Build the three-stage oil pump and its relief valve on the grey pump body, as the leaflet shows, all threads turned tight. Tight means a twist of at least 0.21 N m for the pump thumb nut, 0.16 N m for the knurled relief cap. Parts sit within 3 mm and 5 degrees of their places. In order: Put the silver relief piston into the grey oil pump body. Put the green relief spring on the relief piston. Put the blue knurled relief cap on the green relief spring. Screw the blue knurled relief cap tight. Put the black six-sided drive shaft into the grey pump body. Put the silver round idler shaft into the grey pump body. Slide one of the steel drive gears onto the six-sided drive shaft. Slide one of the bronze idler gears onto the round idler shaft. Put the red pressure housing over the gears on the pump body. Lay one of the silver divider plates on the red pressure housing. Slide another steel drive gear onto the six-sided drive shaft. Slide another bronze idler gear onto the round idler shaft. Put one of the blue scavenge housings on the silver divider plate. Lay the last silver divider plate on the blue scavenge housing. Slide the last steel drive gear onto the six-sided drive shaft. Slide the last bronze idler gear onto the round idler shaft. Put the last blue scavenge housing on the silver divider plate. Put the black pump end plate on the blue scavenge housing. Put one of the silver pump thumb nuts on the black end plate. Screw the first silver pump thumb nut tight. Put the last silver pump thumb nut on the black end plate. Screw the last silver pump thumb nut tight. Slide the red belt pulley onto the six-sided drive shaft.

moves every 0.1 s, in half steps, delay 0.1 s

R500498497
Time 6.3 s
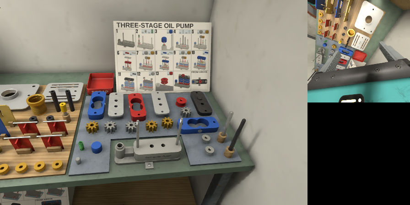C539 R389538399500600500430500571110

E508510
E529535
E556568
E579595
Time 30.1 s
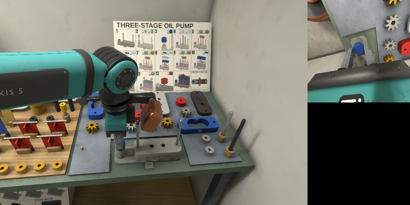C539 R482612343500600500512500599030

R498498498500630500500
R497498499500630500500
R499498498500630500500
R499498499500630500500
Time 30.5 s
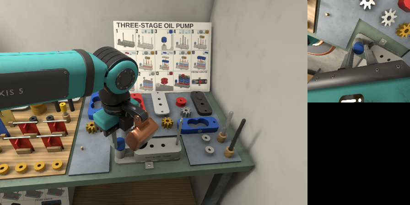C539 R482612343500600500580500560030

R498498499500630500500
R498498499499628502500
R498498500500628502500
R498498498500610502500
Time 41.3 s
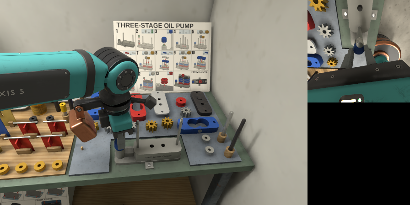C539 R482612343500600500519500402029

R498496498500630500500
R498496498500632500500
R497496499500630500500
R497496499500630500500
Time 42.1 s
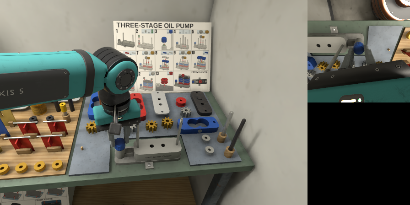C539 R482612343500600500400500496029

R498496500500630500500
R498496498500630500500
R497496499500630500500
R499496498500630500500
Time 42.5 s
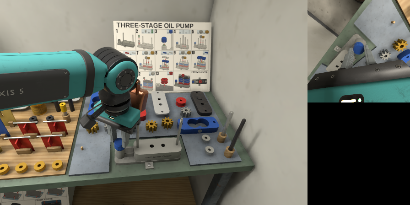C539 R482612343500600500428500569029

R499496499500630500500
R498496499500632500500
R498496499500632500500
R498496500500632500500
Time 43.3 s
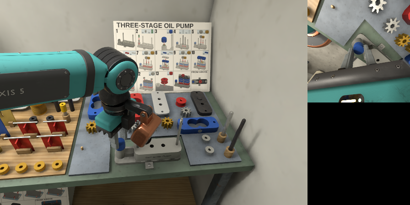C539 R482612343500600500565500576029

R499496499500630500500
R498496499500632500500
R498496499500632500500
R498496498500630500500
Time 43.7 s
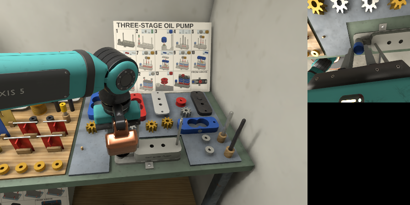C539 R482612343500600500600500504029

R498494498500612500500
R498494499500576500500
R499494498500518500511
R499494498500450500500
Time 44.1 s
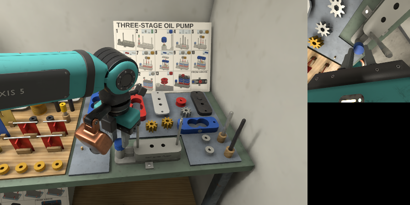C539 R482612343500600500584500446029

R499496498500398500500
R497500499500372500500
R498500501500366500500
R498498500500366500500
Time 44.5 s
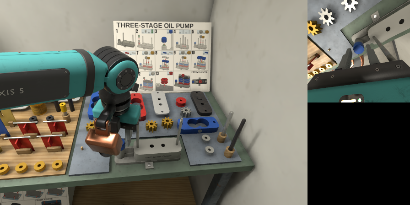C539 R482612343500600500600500502040

R500498500500366500500
R499498497501366498500
R499498497501364498500
R497498497501364499500
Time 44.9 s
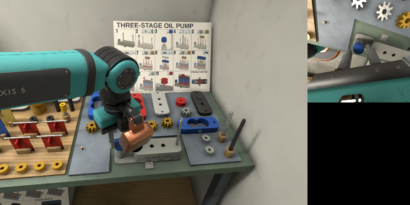C539 R482612343500600500566500575040

R499498498500366500500
R497498499500366500500
R500498500500366500500
R498498500502364500500
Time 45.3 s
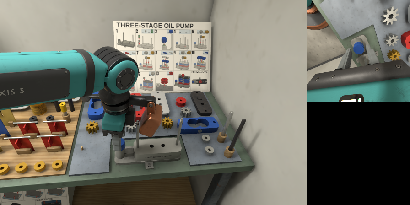C539 R482612343500600500478500597040

R498498498502366500500
R499498497500366500500
R500498497500366500500
R500498500500364500500
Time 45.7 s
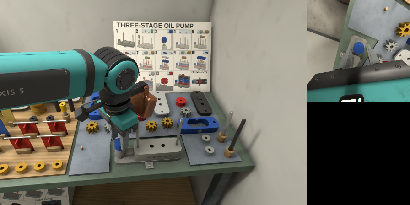C539 R482612343500600500418500558040

R499498498502364499500
R497498499502366499500
R498498498500366500500
R498498500500366500500
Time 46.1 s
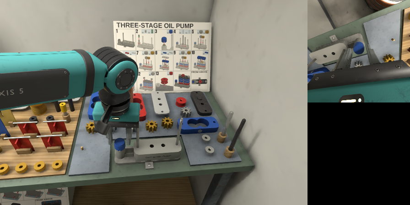C539 R482612343500600500402500478040

R500498500500364500500
R498498499500366500500
R499496499500366500500
R499498498500366500500
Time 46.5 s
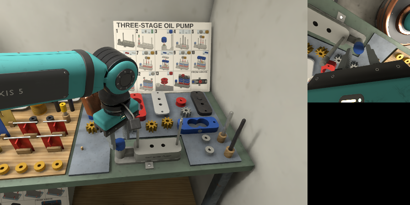C539 R482612343500600500460501408040

R499498498500364500500
R500498498500372500500
R498498500498400500500
R498498500498432500500
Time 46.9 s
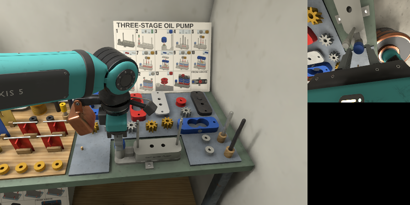C539 R482612343500600501529501404040

R498500499500464500500
hold
hold
hold
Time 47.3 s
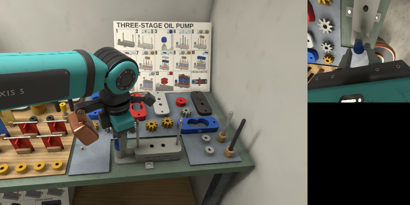C539 R482612343499600501550501414040

R498498499498508499481
R498498499498546499500
R498498499500588500500
R498498499500618500500
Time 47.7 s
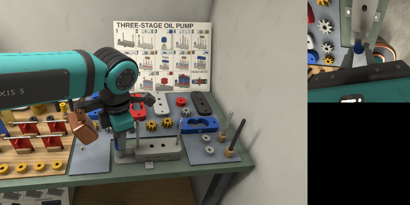C539 R482612343500600500537500407029

R500498500500628500500
R500498500500630500500
R500498498502632500500
R499498498502632499500
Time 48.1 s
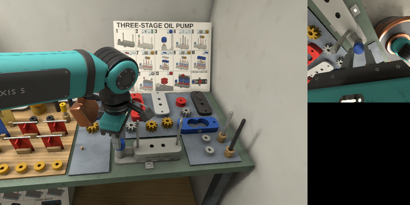C539 R482612343500600499460499408029

R499496498502632499500
R499496498500630500500
R498496499500630500500
R498498499500630500500
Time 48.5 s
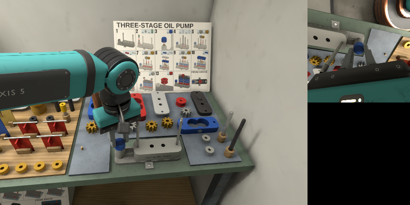C539 R482612343499600500406500466029

R499498498500630500500
R498498498500630500500
R498498498500632500500
R497498499497632499500
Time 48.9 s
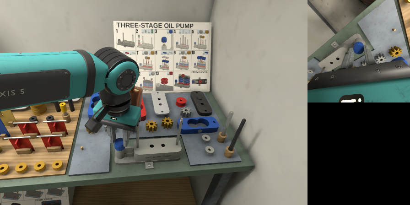C539 R482612343499600501415499553029

R499498498497632499500
R499498499500630500500
R498498499500630500500
R498498499500630500500
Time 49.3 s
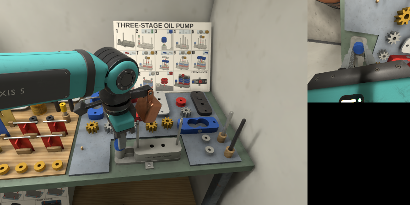C539 R482612343500600501481499598029

R498498500500630500500
R498498498500630500500
R498498498500630500500
R497498499498632501500
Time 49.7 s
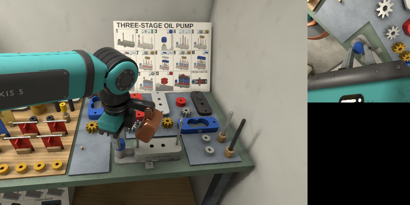C539 R482612343500600501549499587029

R497498500498632501500
R499498499500632503500
R498498499502630501500
R498498499500630500500
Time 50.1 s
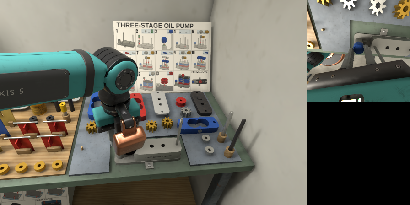C539 R482612343500600500597500524029

R498498500500630500500
R498498500500614502500
R498498501501576502500
R499498498501518502511
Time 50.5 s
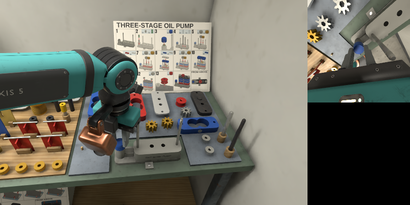C539 R482612343500600500587500452029

R499498498500452500500
R499498498502404499500
R498498501500378500500
R498498501500370500500
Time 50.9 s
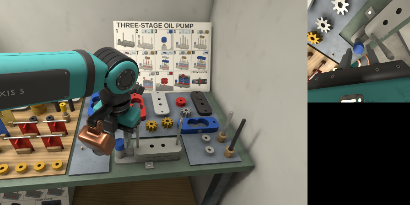C539 R482612343500600500599500489040

R498498500500370500500
R498498498500370500500
R499498498501370498500
R499498497501370498500
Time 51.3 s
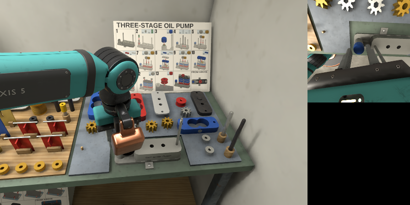C539 R482612343499600500583501556040

R498498499501372498500
R499496498500372500500
R499496498500370500500
R498498499500370500500
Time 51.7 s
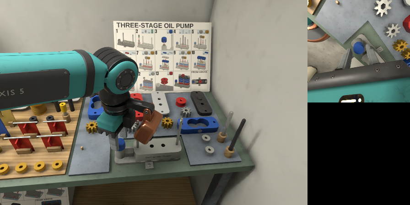C539 R482612343500600500517500599040

R498498498502370500500
R498498500502372500500
R500498500502376501500
R500502500500400500500
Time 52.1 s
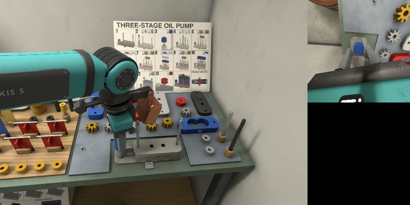C539 R482612343500600500441500581040

R499504499500430500500
R499504498500462500500
R499500498
R499498498
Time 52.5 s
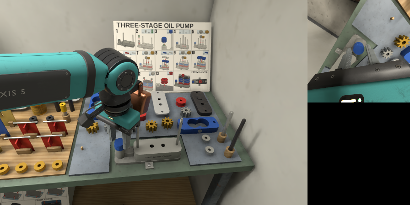C539 R482613343500600500413500550040

hold
hold
R499498498500546500481
R499498498500590500500
R499498498500624500500
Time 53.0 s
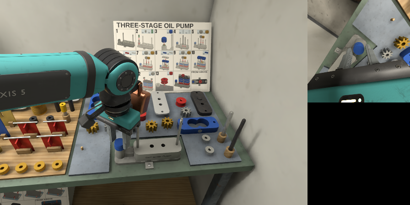C539 R482613343499600500427500568031

R499498499500630500500
R498498499500632500500
R498498499500632500500
R498498500500632500500
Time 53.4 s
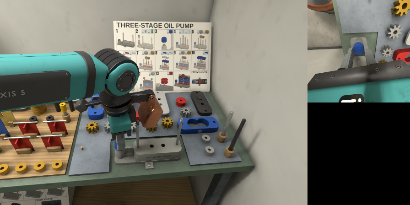C539 R482613343500600500489500599030

R498498498500632500500
R498498498500620500500
R499498498500584500500
R499498498500534500510
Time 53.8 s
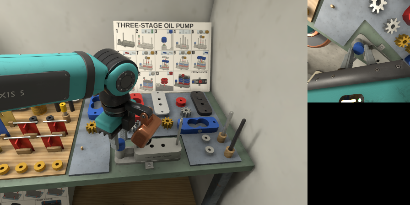C539 R482613343500600501562499578030

R499498498500470500500
R499498499500420500500
R499498498500390500500
R497498499500382500500
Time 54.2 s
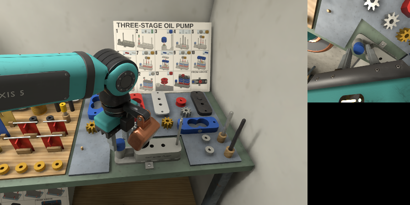C539 R482613343500600500545500589040

R497498499500380500500
R498498500500380498500
R500498498500380498500
R500496498500382500500
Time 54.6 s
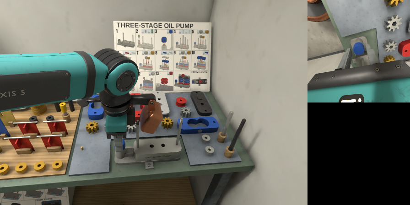C539 R482613343500600500473500596040

R499496497500382500500
R498498499502394501500
R499498499501430501500
R499498498500468500500
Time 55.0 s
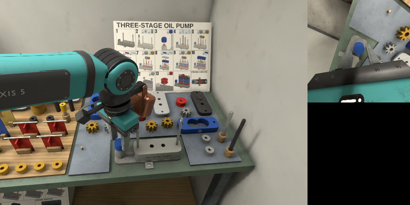C539 R482613343500600500417500556040

R500498500500492500500
hold
hold
R499498498500544500481
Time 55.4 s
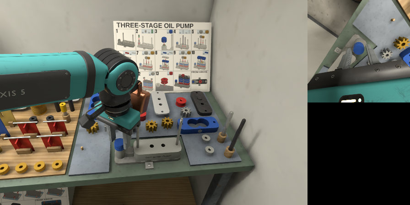C539 R482613343500600500413500550040

R497498499500586500500
R497498499500604500500
R499498499500594500500
R498498499500584500500
